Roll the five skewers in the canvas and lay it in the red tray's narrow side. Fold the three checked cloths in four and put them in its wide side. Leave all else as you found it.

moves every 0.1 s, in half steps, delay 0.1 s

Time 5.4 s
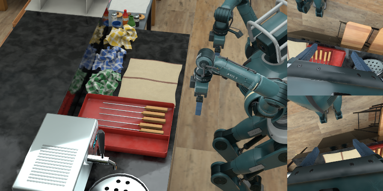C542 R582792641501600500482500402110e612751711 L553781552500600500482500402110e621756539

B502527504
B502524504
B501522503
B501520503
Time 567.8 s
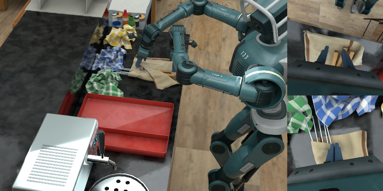C542 R492831674470595504514500599003e566768719 L538829668500600500485500401041e543775593

L496492478500500500506
L496496473
L495498468498500499507
L495498465
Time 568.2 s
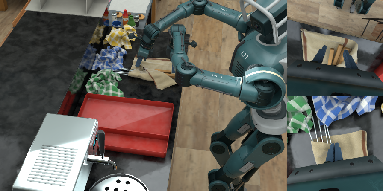C542 R492831674470595504514500599003e566768719 L537826663500600501485500401055e542774588

L493500464500500500506
L494500469e493494471
L497500476
L499498487
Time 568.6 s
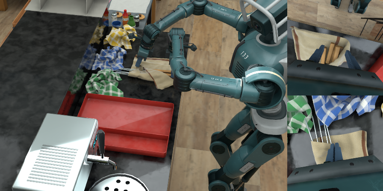C542 R492831674470595504514500599003e566768719 L536826656500600500485500401068e540773581

hold
hold
hold
L503502502500500500493
L509504504500500500487
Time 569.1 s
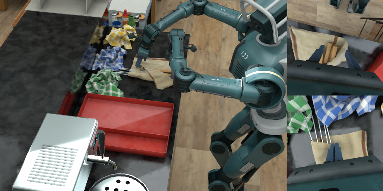C542 R492831674470595504514500599003e567768719 L536825654500600500485500401068e540773579

L514508505
L515508506500500500492
L511510505
L509512504
